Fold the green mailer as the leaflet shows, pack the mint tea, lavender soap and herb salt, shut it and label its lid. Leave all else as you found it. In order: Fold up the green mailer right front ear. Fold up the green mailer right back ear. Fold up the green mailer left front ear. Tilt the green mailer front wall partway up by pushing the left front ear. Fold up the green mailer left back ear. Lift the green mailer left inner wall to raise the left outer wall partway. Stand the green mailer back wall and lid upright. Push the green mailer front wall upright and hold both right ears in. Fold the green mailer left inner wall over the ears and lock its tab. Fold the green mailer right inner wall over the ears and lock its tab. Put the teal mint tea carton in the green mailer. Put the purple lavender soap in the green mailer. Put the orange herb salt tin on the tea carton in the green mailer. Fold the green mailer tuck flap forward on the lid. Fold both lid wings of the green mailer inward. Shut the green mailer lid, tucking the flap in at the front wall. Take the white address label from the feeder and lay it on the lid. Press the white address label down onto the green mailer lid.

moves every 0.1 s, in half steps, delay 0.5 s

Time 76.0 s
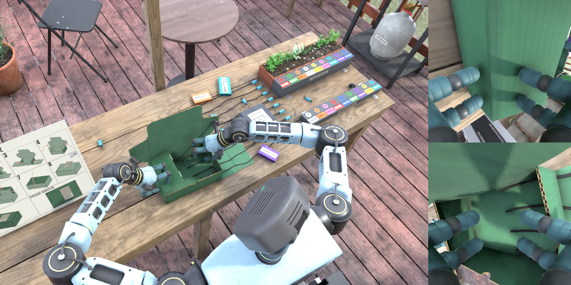C555 R502771422437578502576562520039t519472612i519528612m481528612r481472612e612721407 L471773392552581528571441538039t519527612i519472612m481473612r481528612e424716304

hold
hold
hold
L497504499t500500499
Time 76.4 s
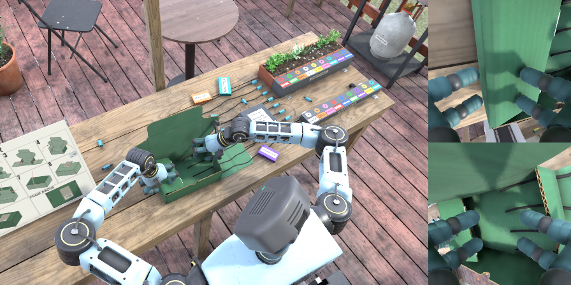C555 R502771422437578502576562520039t519472612i519528612m481528612r481472612e612721407 L471777392522597512585475546040t519529613i519472612m481473612r481528612e430708317

L497510499497500507500t500501500i500503497m500503497
Rm500502501 L499526498490500518500t500501500
L499540498485500526500t500501500r500500501
L499548498488500522500i500503498m500504499
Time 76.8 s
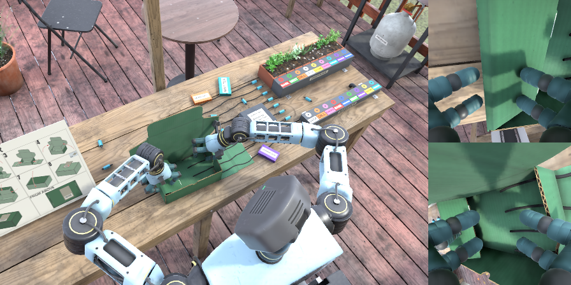C555 R502771422437578502576562520039t519472612i519528612m481528612r481472612e612721407 L471777392513599507587485547041t519529613i519472612m481473612r481528612e432706321

L497548499i500504499m500505500
L493542497i500505499m500501500
L494534494t500499500i500501500
L495524496t500495498i500505497m500506497r500492497
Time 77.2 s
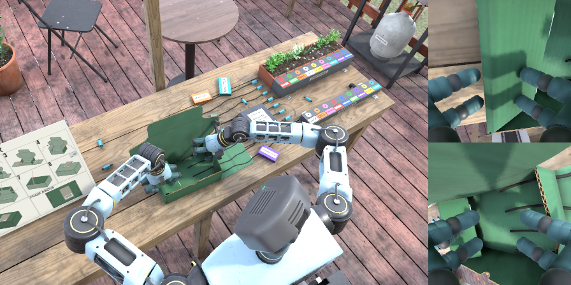C555 R502771422437578502576562520039t519472612i519528612m481528612r481472612e612721407 L471779392509599505587489547039t519529613i519474611m481474610r481528612e433706323

L496514498t500489495i500512493m500513492r500484492
L496506498t500485492i500517488m500518487r500478487
Lt500489494m500514490r500483490
L500498500t500490492i500517491m500518491r500486489
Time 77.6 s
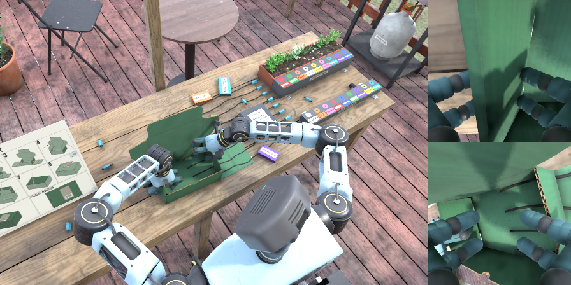C555 R502771422437578502576562520039t519472612i519528612m481528612r481472612e612721407 L470786392500600500588500548035t519528613i519477609m481477609r481528613e436708328

Lt500493495i500515495m500515495r500491494
Lt500494495m500514495
Lr500490493
Li500511493r500489492
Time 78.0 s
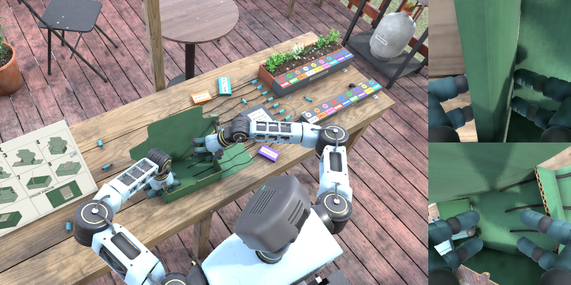C555 R502771422437578502576562520039t519472612i519528612m481528612r481472612e612721407 L469790391500600500588500548017t519519608i519485605m481485605r481517608e436709327

R503500501500500500500 L503500501500500500500
Ri500510503 Lt500495496m500512492
Rm500502501 Lr500488491
Ri500508501
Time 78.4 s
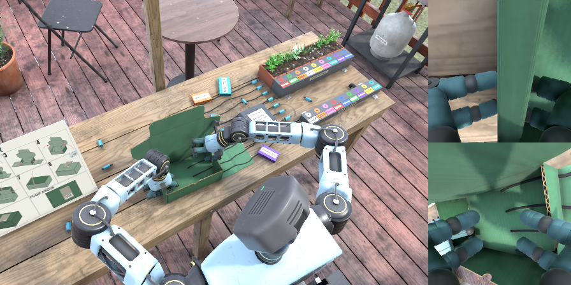C555 R502771422437578501576561520040t519472612i519528612m481528612r481472612e612721407 L468790391500600500588500548003t519513606i519493604m481493604r481512605e435709327

Ri500507500 Li500510492m500511491
Ri500506499m500501500
Ri500505499 L501498497
Ri500505499 L501496497501502502500
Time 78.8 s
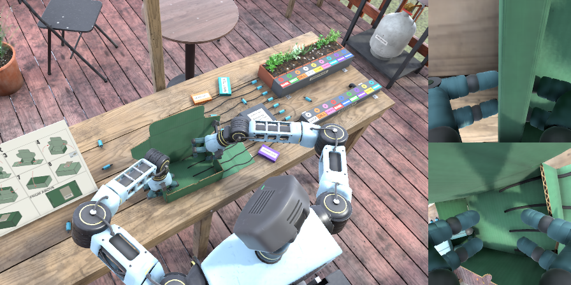C555 R502771422439579502578560520041t519472612i519530614m481528612r481472612e611720407 L468790391500600500588500548003t519513606i519494604m481494605r481513606e435709327

Ri500505499m500501500
Ri500504499 L498498497
Ri500502499m500501500 Lt500495497i500509493m500510492r500489492
Ri500499499
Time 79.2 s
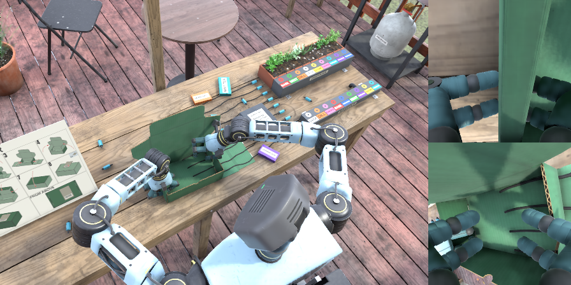C555 R502771422438578502577561520042t519472612i519530614m481529613r481472612e612720407 L469790391500600500588500548003t519514606i519494605m481494605r481513606e435709327

Ri500499499m500501500
Ri500499499
Rm500501500
hold
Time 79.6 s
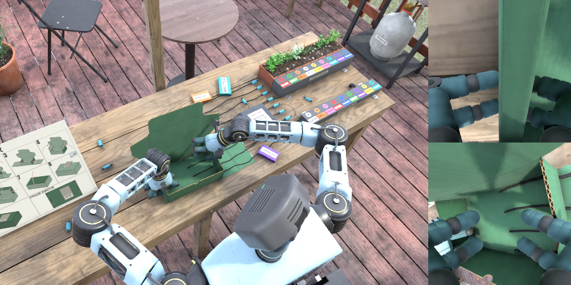C555 R502771422438578501577561520041t519472612i519529613m481528612r481472612e612720407 L468789391500600500588500548003t519514606i519494605m481494605r481513606e435709326

hold
L500500496
L499500494
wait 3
L502504499t500496497i500509491m500510491r500488491
L502512499t500498499i500507494m500507493r500492494
L502518499t500500501i500504496m500505495r500495496
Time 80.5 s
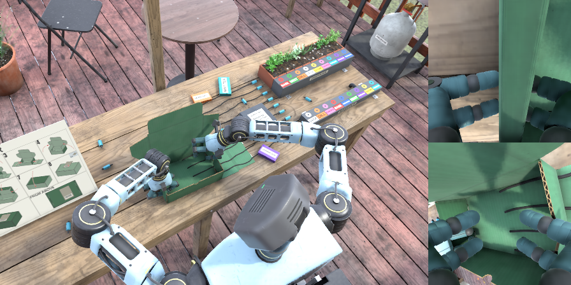C555 R502771422438578501577561520039t519472612i519528612m481528612r481472612e612720407 L468790390500600500588500548003t519514607i519494605m481494605r481513606e435709326

L504520500t500501502i500503498m500504497r500496498
L504520500t500502502i500502499m500502499r500498500
Rm500502501 Li500500501m500501501r500499502
Lt500500498i500499503m500499503
Lm500499504r500499501
